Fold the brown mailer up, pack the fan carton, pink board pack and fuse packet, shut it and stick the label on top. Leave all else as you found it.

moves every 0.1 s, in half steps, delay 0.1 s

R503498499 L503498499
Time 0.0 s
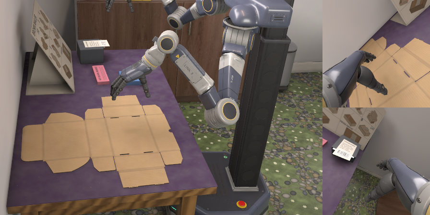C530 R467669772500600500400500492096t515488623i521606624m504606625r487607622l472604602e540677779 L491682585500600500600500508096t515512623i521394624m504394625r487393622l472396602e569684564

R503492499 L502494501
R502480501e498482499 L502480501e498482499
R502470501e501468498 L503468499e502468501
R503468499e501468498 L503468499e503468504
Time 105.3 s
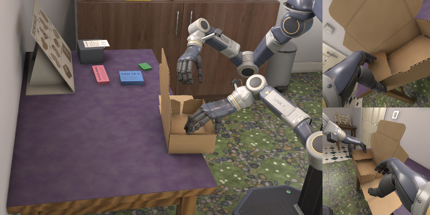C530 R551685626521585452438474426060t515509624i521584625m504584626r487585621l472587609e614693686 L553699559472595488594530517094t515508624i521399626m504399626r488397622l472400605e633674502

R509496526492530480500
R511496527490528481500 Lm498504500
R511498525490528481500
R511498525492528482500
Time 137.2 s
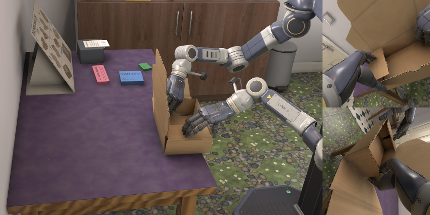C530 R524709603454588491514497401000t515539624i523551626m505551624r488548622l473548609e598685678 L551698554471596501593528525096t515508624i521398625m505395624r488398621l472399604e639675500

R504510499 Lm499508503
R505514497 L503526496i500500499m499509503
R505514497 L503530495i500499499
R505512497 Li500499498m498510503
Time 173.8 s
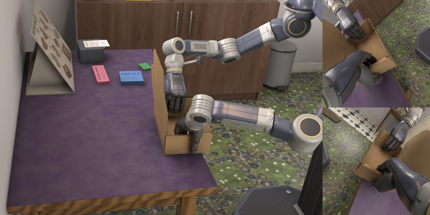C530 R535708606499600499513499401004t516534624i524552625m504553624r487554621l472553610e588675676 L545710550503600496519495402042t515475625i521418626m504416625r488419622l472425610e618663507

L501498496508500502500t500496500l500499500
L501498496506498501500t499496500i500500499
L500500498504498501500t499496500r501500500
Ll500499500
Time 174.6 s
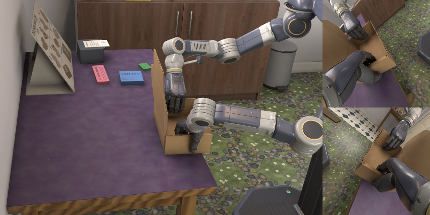C530 R535708606499600499513499401004t516534624i524552625m504553624r487554621l472553610e588675676 L545709549501600501519501402034t515466625i521417625m504416625r488418622l472422609e620664506

L500500498t500496500
Lt501496499i500502500m500502500l500498500
Lt502486494i500509499m500505499r500503500
L500500500t503476488i500515498m500509498r500504499l500499500
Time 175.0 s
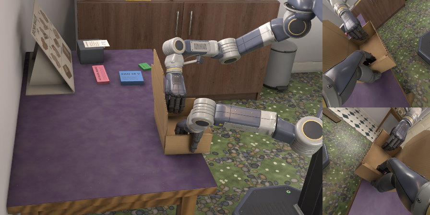C530 R535708606499600499513499401004t516534624i524552625m504553624r487554621l472553610e588675676 L545709549501600501520501402031t515463625i521417626m504416625r488417622l472421610e620664506

Lt503474487i499516498m500509499r500505499
Lt503476489i499515498m500507499r500504500
Lt503477489r500504500
hold
L499500504r500504500
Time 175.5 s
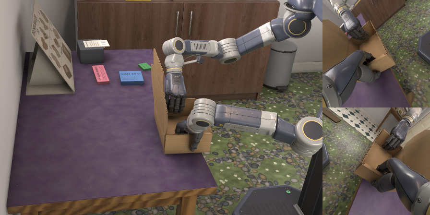C530 R535708606499600499513499401004t516534624i524552625m504553624r487554621l472553610e588675676 L545709549501600501520501402022t515458623i521422625m504421625r488421622l472420610e620664506

hold
hold
L500498502504500501500
L500498500506500499500
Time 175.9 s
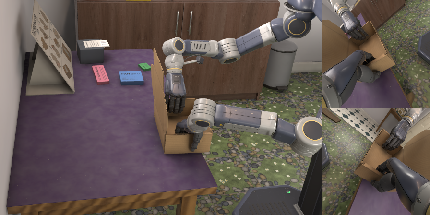C530 R535708606499600499513499401004t516534624i524552625m504553624r487554621l472553610e588675676 L545709549501600501519501402022t515459623i521422625m504421625r487421622l472420610e620664506

L500498498506500499500
L500498498506500501500
L500498498506500501500t503478490r500505499
L500498498506500501500t503478490i500515497m501507499
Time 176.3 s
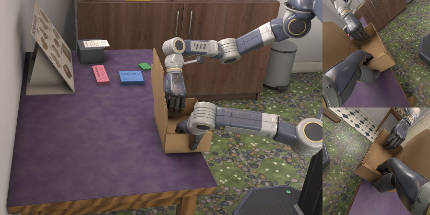C530 R535708606499600499513499401004t516534624i524552625m504553624r487554621l472553610e588675676 L545708548501600506519506402019t515457622i521423625m504421625r487421622l472420610e621665505

L500498498508500502500e503498496
L500498500508500502500i500515497m500507499r501505499
L500498500506500501500t502481491m500507498r501505499
L500500500504500499500l500501500
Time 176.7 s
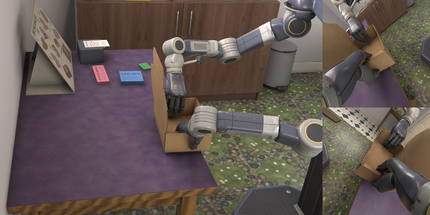C530 R535708607499600499513499401004t516534624i524552625m504553624r487553621l472553610e588675676 L545708547500599511519511402013t515453621i521426625m504425625r488424621l472420609e622665505

Lr500504500
L500500502502498500500
Li500512497
Lm500505499r500504499l500501500
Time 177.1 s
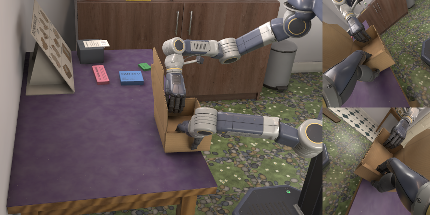C530 R535708607499600499513499401004t516534624i524552625m504553624r487553621l472553610e588675676 L545708547500599512519512403011t515453621i521427625m504426624r488425621l473420609e622665505

Lr500505499
Lt502482492
Ll500502500
Lt502481492
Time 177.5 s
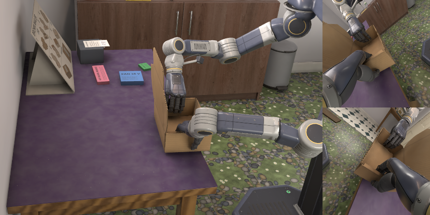C530 R535708607499600499513499401004t516534624i524552625m504553624r487553621l472553610e588675676 L545708547500599512519512403010t515453622i521428625m504427624r487426621l473421609e622665505

Lt502481491i499511497m500504499
Lm500505499l500502500
Lt502481491i500512498
Lr500504499
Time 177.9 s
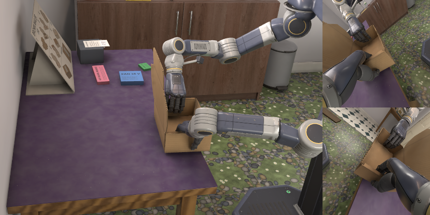C530 R535708606499600499513499401004t516534624i524552625m504553624r487553621l472553610e588675676 L546708547500599512519512403009t515453622i521429624m504428624r487427621l473422609e622665505

Lt502479491m500505499l500502500
Li499511497
Lt502478490i499511497m501505499l500502500
Lr501503500l500502500
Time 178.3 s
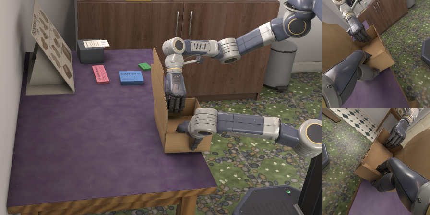C530 R535708606499600499513500401004t516534624i524552625m504553624r487553621l472553610e588675676 L546708547500599512519512403006t515452623i521431625m504430624r487429621l473423609e622665505

L498504508498500500500
L498510512492500498500l500503500
L499514514490500498500r500503499
L500516518490500500500r500503499l500502500
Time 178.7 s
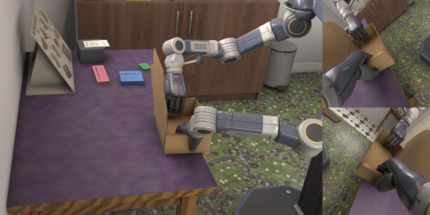C530 R535708606499600500513500401004t516534624i524552625m504553624r487553621l472553610e588675676 L545709547501600508519507402005t515452623i521433625m505431624r488430621l473426609e621665505

L500518518488500498500t503478489l500502500
L502522521488502498500t504474485r500502500l500502500
L500524518492502498500
Ll500502500
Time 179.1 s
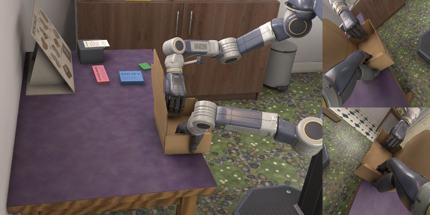C530 R535708606499600500513500401004t516533624i524551625m504552624r487553621l472553610e588674676 L546711548501600500520500402005t514454623i520434624m505432623r488431621l473428609e620664505

L501518516498502498500t505473486r500502500
hold
hold
L501518513r500502500
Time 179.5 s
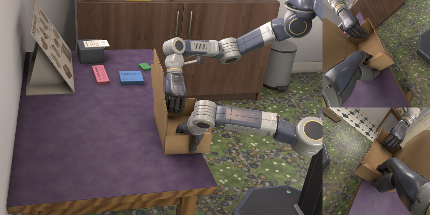C530 R535708606499600500513500401004t516533624i524551625m504552624r487553621l472553610e588674676 L546711548501600499520499402005t514454623i520434624m505432623r488432621l473430609e620664506

L503518507
L502518502i500508498r500503500l500501500
L502514498t505473487
Li500510497m500503499r500504499
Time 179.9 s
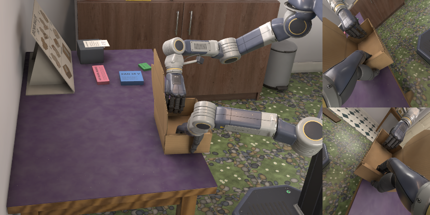C530 R535708607499600500513500401004t516533624i524551625m504552624r487553621l472553610e588674676 L546711547501600500519499402004t514451622i521433624m505432624r488431622l473430609e620664506

Ll500501500
Lm500505499
Li500512497
R502522502 L502514502
R502506500 L505506503
R504490501 L509496504
